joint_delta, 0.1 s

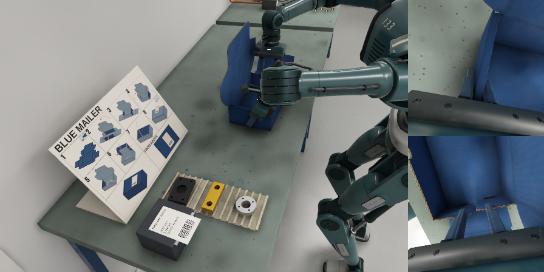R joints 81 36 -87 96 86 -81 -30, 478 -116 85, 1 14 -99, 100 -1 1, 38. L joints 98 31 -125 112 53 -58 97, 474 125 25, 45 0 -89, 0 -100 0, 10. Torso joints 415. Base. Camera 195 972 773, 37 -65 -67, -91 -40 -11

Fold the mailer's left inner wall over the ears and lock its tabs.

R495496496490502499496501 L481493494489470507517499 T498
